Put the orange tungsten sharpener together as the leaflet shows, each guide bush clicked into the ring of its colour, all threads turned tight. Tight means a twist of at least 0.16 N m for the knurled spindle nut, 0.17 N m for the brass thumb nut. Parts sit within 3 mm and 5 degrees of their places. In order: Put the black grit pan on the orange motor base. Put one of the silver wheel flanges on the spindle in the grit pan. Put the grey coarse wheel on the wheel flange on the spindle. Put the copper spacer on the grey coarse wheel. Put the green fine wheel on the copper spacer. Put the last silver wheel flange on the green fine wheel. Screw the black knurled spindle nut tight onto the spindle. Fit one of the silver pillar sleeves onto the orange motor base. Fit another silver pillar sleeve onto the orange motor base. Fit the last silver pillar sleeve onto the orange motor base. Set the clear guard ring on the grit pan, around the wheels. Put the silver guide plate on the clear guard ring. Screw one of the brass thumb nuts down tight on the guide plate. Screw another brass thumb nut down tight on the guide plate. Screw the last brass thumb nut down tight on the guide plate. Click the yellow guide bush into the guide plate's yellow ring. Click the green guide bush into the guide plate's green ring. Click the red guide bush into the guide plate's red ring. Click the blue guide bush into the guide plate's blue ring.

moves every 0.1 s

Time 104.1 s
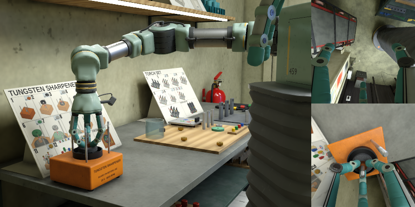C509 R449572507500600500520500402016t500484646i513507646m485507646e507495546 L545504368500600500482500598142t500582647i571459647m429459647e611445341

Rt500499500i501501500m499501500
R501500501t500497500i502501500m498501500
Rt500496499i503502499m497502499
Rt500495500i506503500m496502500
Rt500495500i506504500m495503500
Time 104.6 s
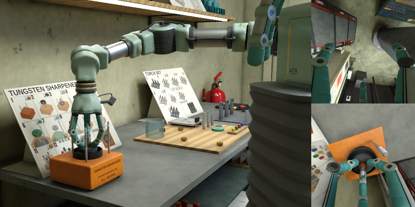C509 R449572507500600500520500402025t500479646i517510646m482510646e507495546 L545504368500600500482500598142t500582647i571459647m429459647e611445341

Rt500495501i506504501m495503501
R502493501t500495501i505503501m496503501
R502481501i504502501m497503501
R503464503t500489500i510506500m490507500
R505448505t500483500i514508500m485509500
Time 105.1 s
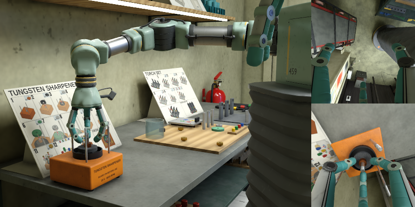C509 R450566507500600500520500402045t500469647i526515647m474515646e507492546 L545504368500600500482500598142t500582647i571459647m429459647e611445341

R511444512t500484500i514508500m485508500
R518450520
R524465528e514475532
R527481533500499500500e516483536
R531494538
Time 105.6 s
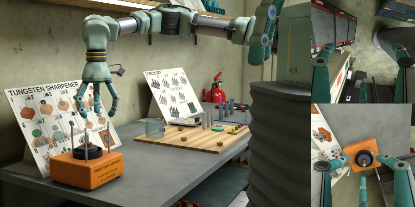C509 R457550516499600500520500402071t500456647i538522647m462522647e512480558 L545504368500600500482500598142t500582647i571459647m429459647e611444341

R537503545
R543507551
R546507555
R547508556
R547508556500499499500
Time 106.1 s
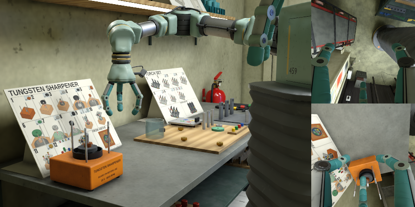C509 R474553537499600500520500402072t500456647i538522647m462522647e525480580 L545504369500600500482500598142t500582647i571459647m429459647e611445341

R547508556
R547509556
R547508555
R547508555
R547508555
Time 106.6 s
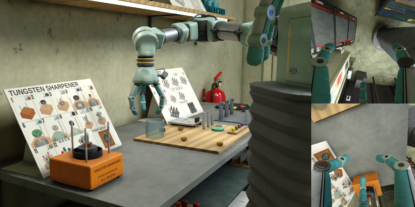C509 R493556560500600500521500402072t500456647i538522647m462522647e546486600 L545504369500600500482500598142t500582647i571459647m429459647e610444341

R547508555
R548508555
R547508555500499500500
R547508555
R547508555
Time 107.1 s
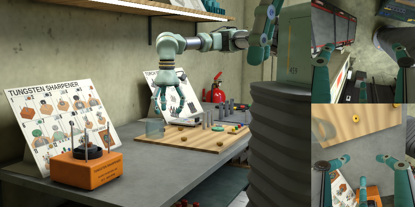C509 R511560582499600499522499402072t500456647i538522647m462522647e573497612 L545504369500600500482500598142t500582647i571459647m429459647e610444341

R547508555e562530509
R547508555e559530504
R547508555501500499500
R547508554
R547508554501499499500
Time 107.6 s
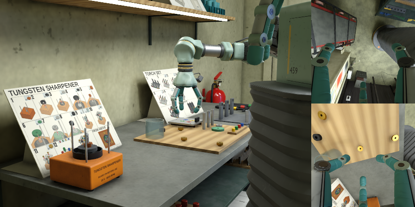C509 R530564605500600499522499403072t500456647i538522647m462522647e598508614 L545504369500600500482500598142t500582647i571459647m429459647e610444341

R547508555
R547508555e545507493
R547508555
R547508555
R547508555
